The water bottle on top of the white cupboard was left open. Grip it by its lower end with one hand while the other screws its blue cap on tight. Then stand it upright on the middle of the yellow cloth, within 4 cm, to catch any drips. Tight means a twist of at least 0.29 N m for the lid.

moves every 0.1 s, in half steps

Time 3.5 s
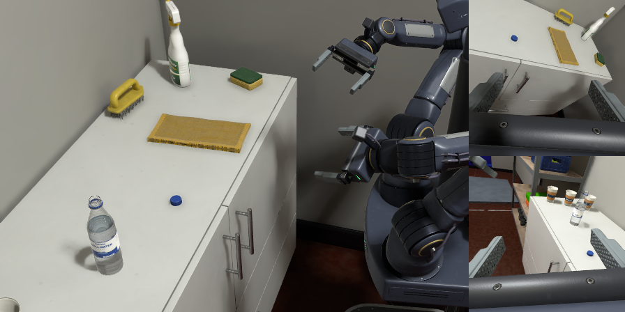C536 R545712619435520427425472559110e652723690 L533713541438541567551457574110e640704533

hold
R500494500 L499496499
R500482500e500484500 L499482499e500484500
R499468499e500466500 L500466500e500466500
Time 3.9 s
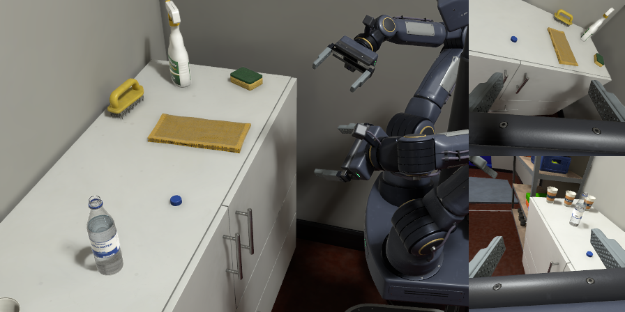C536 R545709619435520427425472559110e652722690 L533710541438541567551457574110e639703533

R499454499e500454500 L500454500e500454500
R499444499e500450497 L500446500e497454500
R500448500e500454497 L499450499e497456500
R500458500e500460500 L499458499e499458499
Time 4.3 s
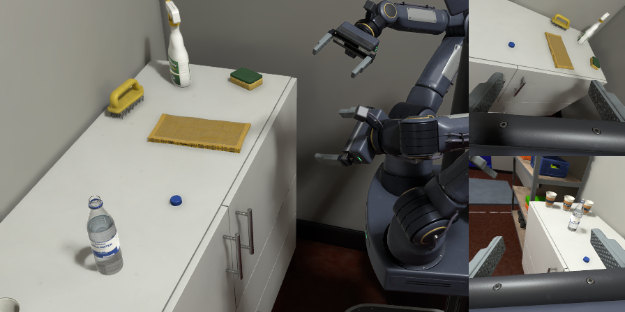C536 R545699619435520427425472559110e652712689 L533700541438541567551457574110e639694533

R500460500e499460501 L500460500e500458500
R499458499e500456500 L500456500e500456500
R499458499e500458500 L500458500e500456500
R499466499e500460503 L499466499e501458499
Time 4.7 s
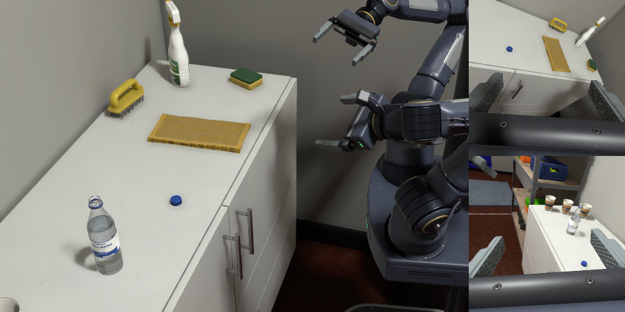C536 R545690619435520427425472559110e652703690 L533691541438541567551457574110e639685533

R500480500e501474504 L499482499e503470500
hold
hold
hold
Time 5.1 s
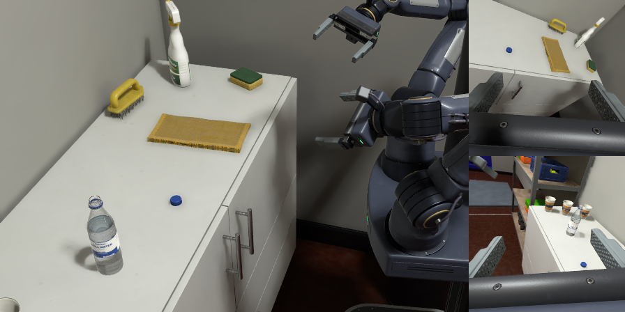C536 R545689619435520427425472559110e652700690 L533690541438541567551457574110e640681533

R499498499
R499498499500500500460
R490504496504498501460 L490504499
R477514495510494504460 L476514496499500501500
R459526491517490505460 L456528494497498503500
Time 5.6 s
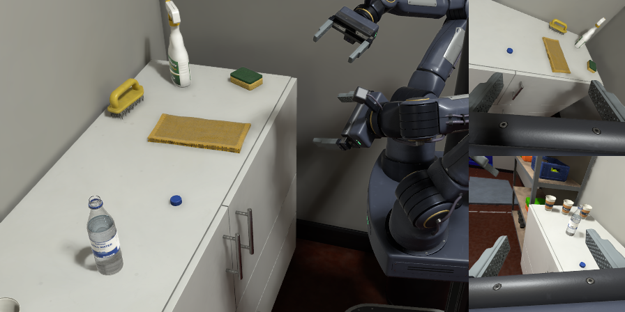C536 R543690618436521426424469557090e650698691 L531691540438541567552458574110e638680532

R442534488524486507465 L439540491496498504500
R432542487528484508500 L426548490494498506500
R425548485531482511500 L419554488494496506500
R423550484531482511500 L421554487493496504500
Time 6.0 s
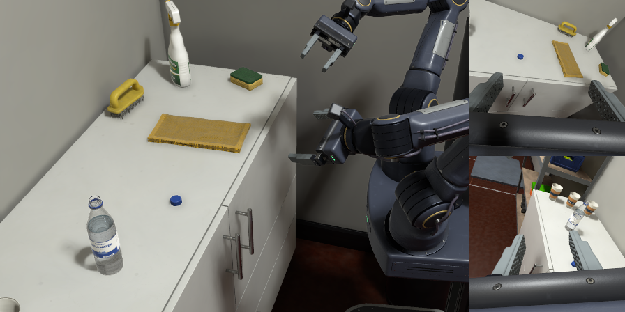C536 R530698616443532424421455540055e635688690 L517701539435541564552462577110e629675527

R423550484533482512500 L421554487493496504500
R425550485533482512500 L421554487493496507500
R426552487533482509500 L421556487493496507500
R425554488534482511500 L419556488494496506500
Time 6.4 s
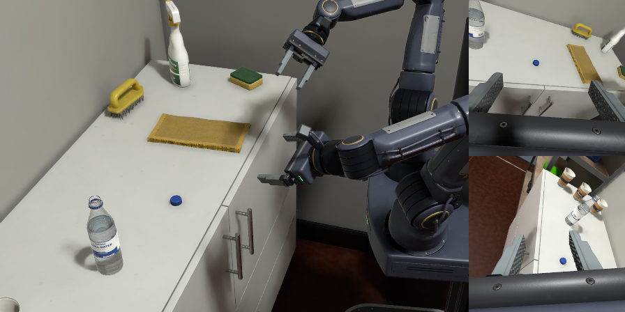C536 R516708613450544426421443520055e617675678 L502711536432541561551467579110e614671519

R425552488534482514500 L419556488494498506500
R425552488533480512500 L422556488494496506500
R426554490533480512500e406480375 L423554490493496507500
R428556491533482512500 L423554490493496507500
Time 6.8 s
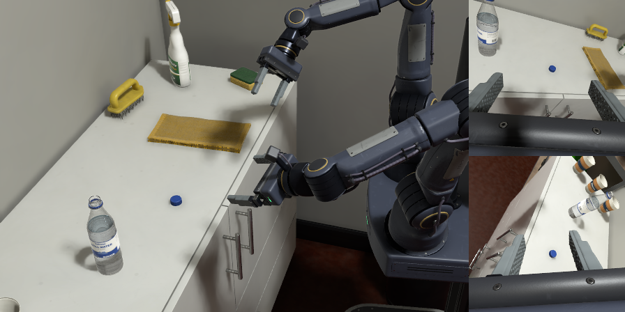C536 R497721610456559432426434490055e599666650 L482725534429541557551474582110e595670513

R428556491533482512500 L423556490494496506500
R431556491531482511500 L425554491494496506500
R431558491534480511500 L424556493493496507500
R431558491534482511500 L425558491492498506500
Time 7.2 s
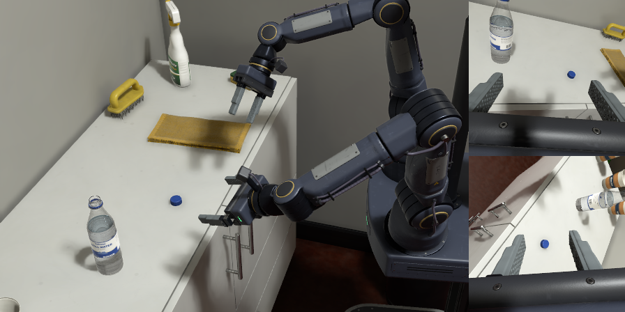C536 R482733608460571442434434464055e580670635 L465737532426541554550480584110e575672509

R432556492533482512500 L426556493493498504500
R431558494533482512500 L425556491494496506500
R432560495533482512500e430544451 L425556494493496507500
R436562494533482512500 L425556494493496507500
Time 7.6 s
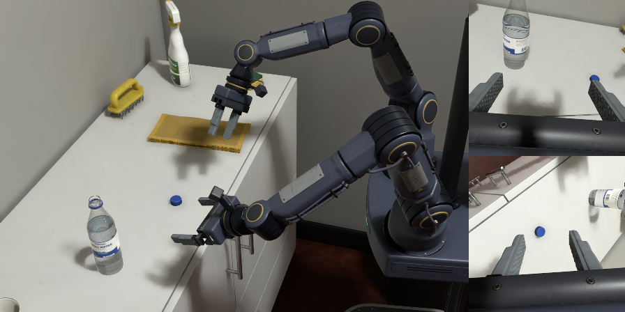C536 R466746606461580455446441440055e565678625 L449750529424541550549486586110e557680507

R436562494533482512500 L426556495494496506500
R436562494533482512500 L428558494494496506500
R438564495533480512500 L428560497493496507500
R441568495533480512500 L428560500493496507500
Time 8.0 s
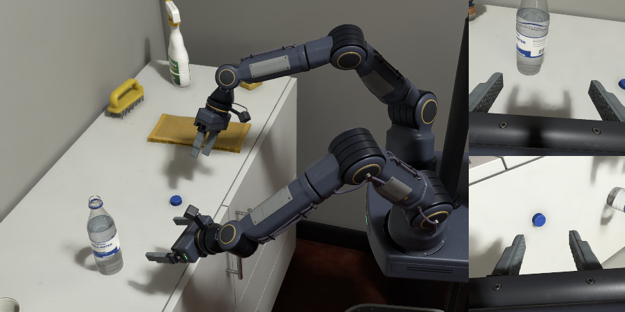C536 R452760604459586470461454421055e552689617 L433763528421539547548492588110e541691505

R443568495531482511500 L428560500493496507500
R448568496531484511500 L434558502494498506500
R455562498528484511500 L441554504494498506500
R465550499523486511500e471554475 L455544506496498504500
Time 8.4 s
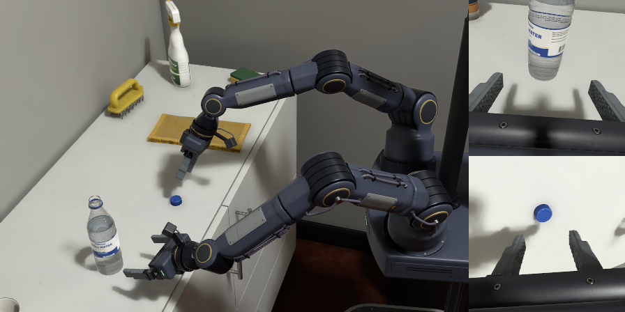C536 R441774603456588484475471408055e543702611 L418776528419538544546498589110e528705506

R477538500517490508500e478544479 L468534508496498504500
R489522500510494504500 L485518507497498503500
R497508500 L496506504
hold
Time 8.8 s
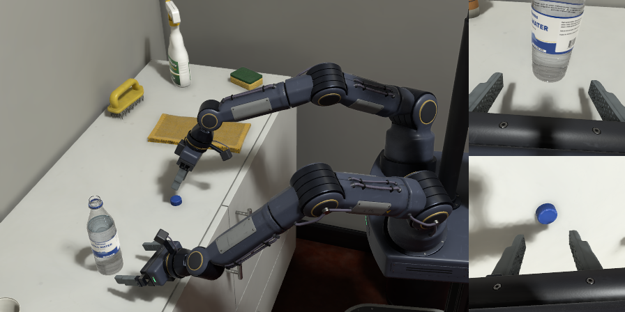C536 R437780603453588489481478404055e541708608 L413782529418538542545500589110e524711507

hold
hold
R503500503
hold
L506496503
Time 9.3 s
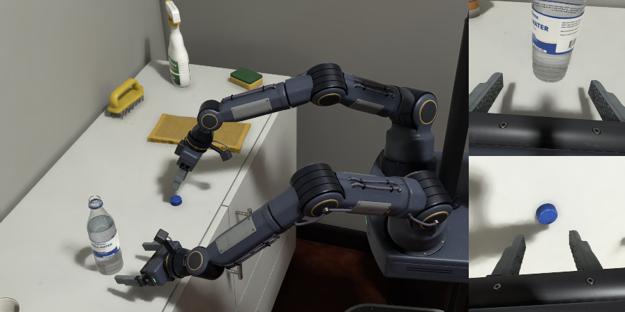C536 R437780603453588489480478404055e540708608 L413782529417538542545500589110e524711507

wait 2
L503496503
hold
R503500500503498500500 L497498506
R503508491507492498500 L480508514
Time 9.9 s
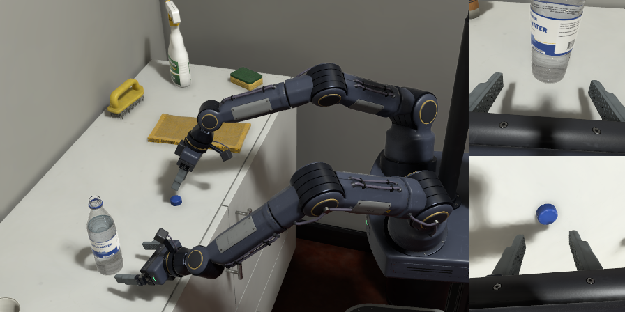C536 R437781602454588490481479404055e540708608 L413781530417538542545500589110e524710507

R501520484513486496500 L458516526
R498534487517480494500 L440520536
R493542493520476494500 L433516541500500500471
R490540499518476496500 L437510539
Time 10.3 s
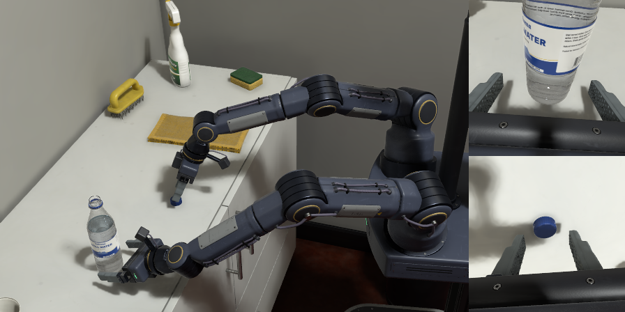C536 R435788599459591495496492400055e537715606 L399786537418538542546500589110e516720514

R490532502515480496500 L445506533
R494522503511486497500 L461502523
R499514501507492498500 L476500516
R501504501503496500500 L492498509
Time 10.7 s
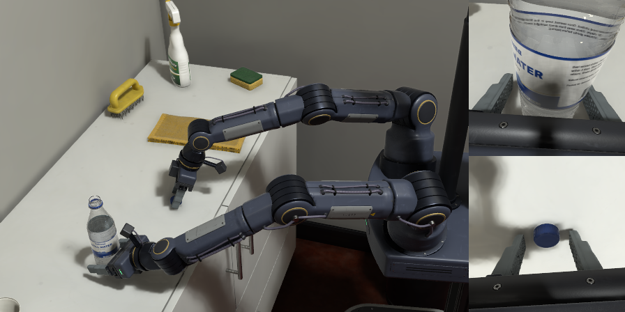C536 R434793599461592498505500400055e534722607 L391787541418538542546500589081e511729521

hold
R503498503500500500500
R503498503500500500474 L503496500500500500479
hold
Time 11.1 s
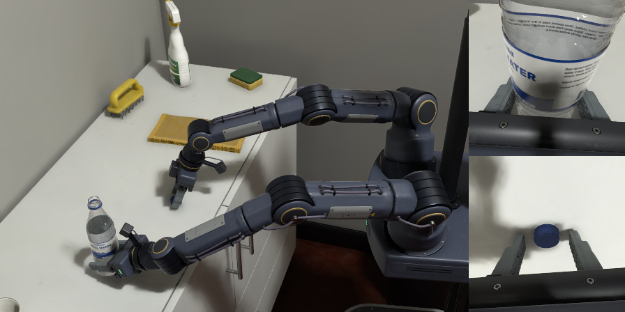C536 R434793600461592498505500400055e534723607 L391787541418538542546500589066e511730522

hold
hold
L504496501
hold
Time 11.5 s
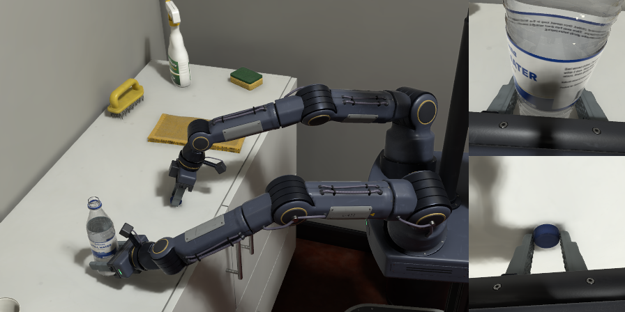C536 R434793600461592498505500400033e534723607 L391787541418538542546500589063e511730522

R507496504500498500500
R526488517500488500500
R547480529500476500500
R568484541499466501500
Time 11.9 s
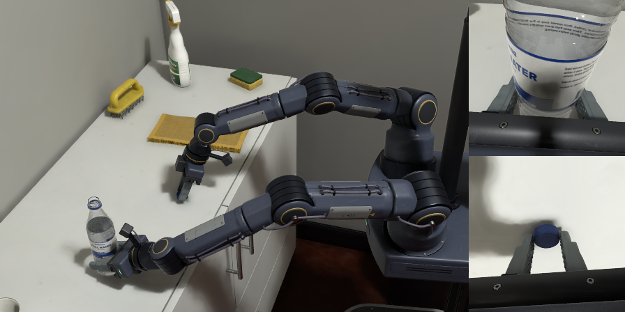C536 R440790604461592493517500401033e537714608 L391787541418538542546500589063e511730522

R577498547500464500500
R566510539500470500500e520448534
R544514526501480499512e507476524
R521510512501490499500e499494513
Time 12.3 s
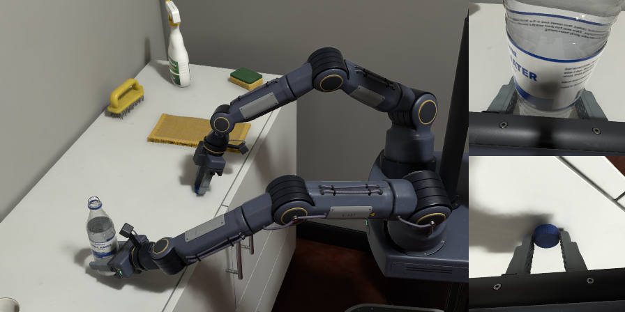C536 R451793611463592486535500406033e542701615 L391787541418538542546500589063e511730522

R507502504500496500500e496502504
R504500501e496504501
R503498503500500497500
R503498503504498490500
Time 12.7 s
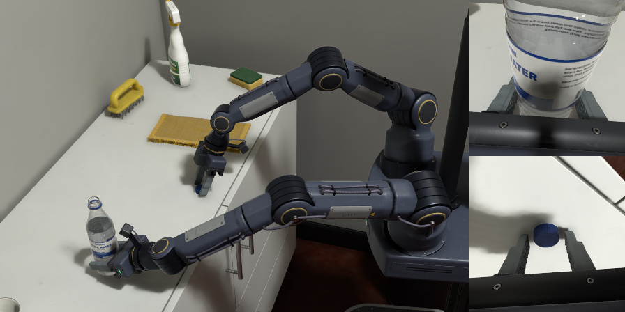C536 R451793611465593486536500407045e542701616 L391787541418538542546500589063e511730522

R504500504510494481500
R504500501511490474500
R506500503512490473500
R506502503514490472500
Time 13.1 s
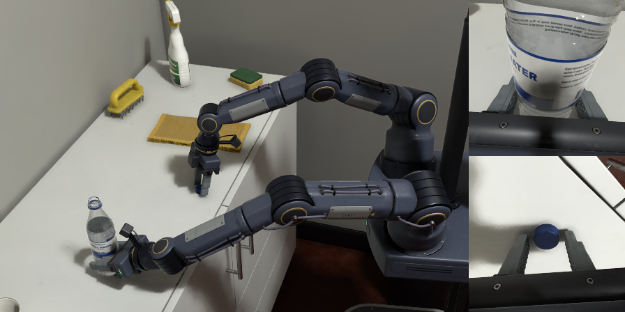C536 R452793611483598493542501409045e538708614 L391787541418538542546500589063e511730522

R504502504514492472500
R506502503511492474500
R507502504508494480500
R507500504504496490500
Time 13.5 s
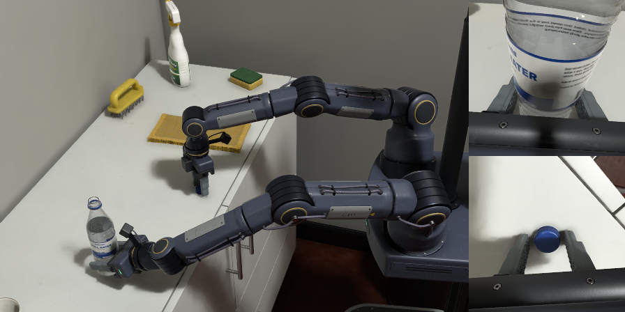C536 R452794611500600500547500412045e531722616 L391787541418538542546500589063e511730522

hold
hold
R503498500500500500485
hold
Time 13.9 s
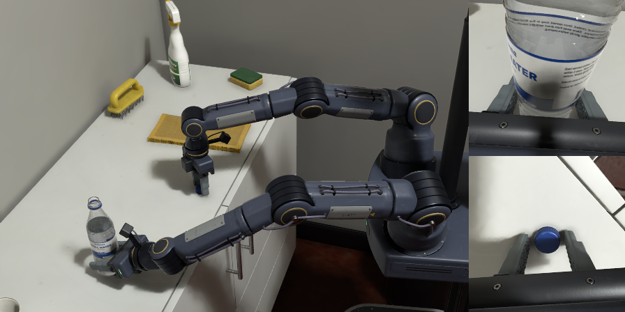C536 R452794611500600500547500412045e530723617 L391787541418538542546500589063e511730522

hold
hold
hold
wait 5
R506498503
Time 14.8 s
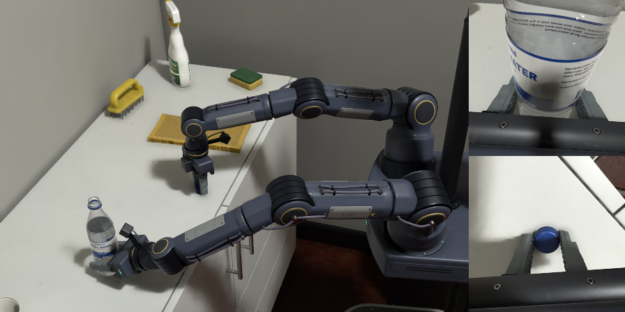C536 R452794611500600500547500412033e530723617 L391787541418538542546500589063e511730522

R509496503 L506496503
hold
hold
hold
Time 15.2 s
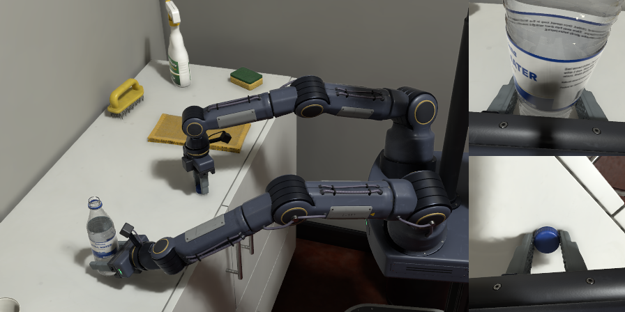C536 R453793611500600500547500412033e531722616 L391787541418538542546500589063e511730522

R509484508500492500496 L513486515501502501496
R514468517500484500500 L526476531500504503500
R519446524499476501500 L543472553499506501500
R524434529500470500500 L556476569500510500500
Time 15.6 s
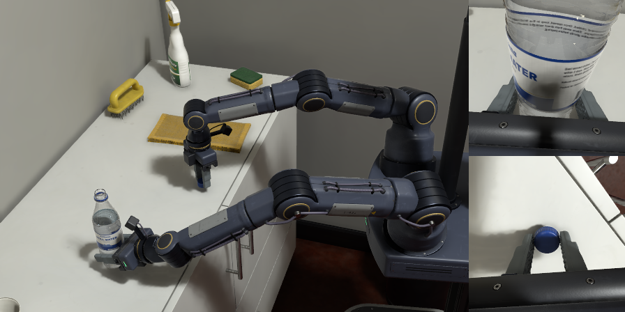C536 R454788614500600500556500417033e533716617 L396784547418537544548500588063e513723521

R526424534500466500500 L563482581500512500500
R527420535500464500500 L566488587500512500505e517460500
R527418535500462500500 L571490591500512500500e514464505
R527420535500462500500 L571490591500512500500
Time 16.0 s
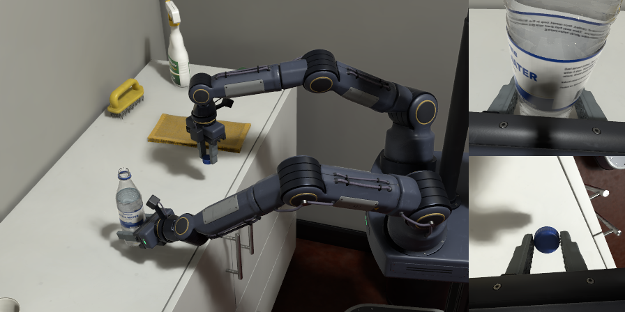C536 R459771621500600500575500434033e538704621 L409781564422537551555500584062e517714520

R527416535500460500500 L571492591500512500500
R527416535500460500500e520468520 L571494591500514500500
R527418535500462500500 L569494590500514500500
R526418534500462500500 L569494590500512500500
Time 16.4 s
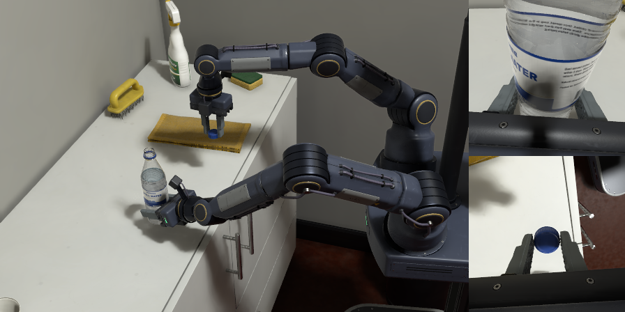C536 R464754628500600500591500459033e544696626 L423781583427537558562500578062e520708523

R526418536500462500500 L571496591500512500500
R527418535500462500500 L571496591500512500500
R530418538500462500500 L569496590500512500500
R530422538500462500505 L569496590500512500500
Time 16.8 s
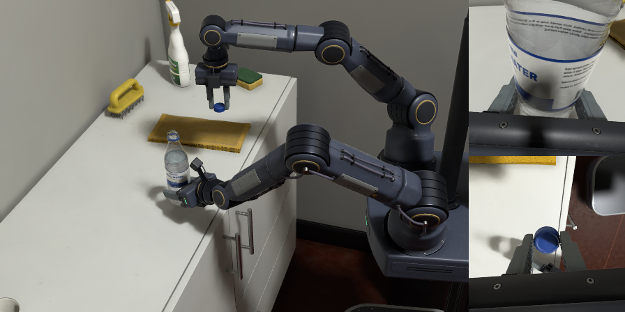C536 R470737635500600500599500486032e548690632 L437780602433537564569500573062e522702532

R532424542500462500500 L571496588500512500500
R536432546500462500500 L569496587500512500500
R539450549500464500500 L569498587500512500500
R539470549500468500500 L568498588500512500500
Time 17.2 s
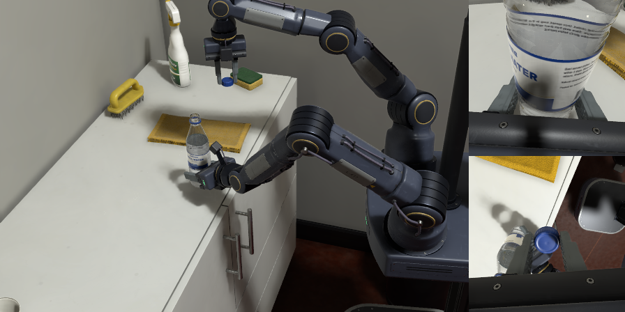C536 R476723645500600500599500513032e552686638 L451780620438538569575500567062e524698544

R533490543501476501500 L571498588500512500500
R526502534501482501500 L571496588500512500500
R516506515e508492500 L569496587500512500500
Re499500496 L568498585500512500500
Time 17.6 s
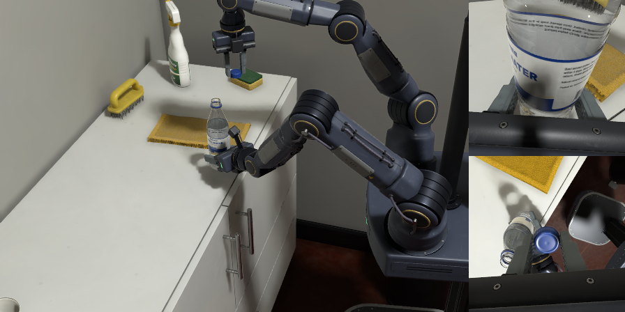C536 R481722652500600500596500526032e557681641 L463780637444538574579500561062e528696557

R503500497500500500500 L563498578501512501500
L556496569501510501500
L546496556500508500500
L534496539500506500500
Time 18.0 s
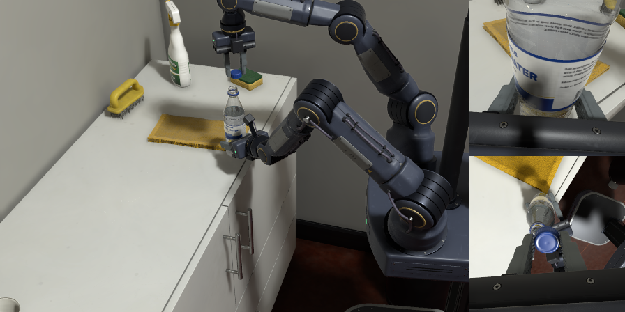C536 R481723652500600500596500527032e557681641 L476780653450537578584500554062e531696567

L519498518
hold
hold
hold
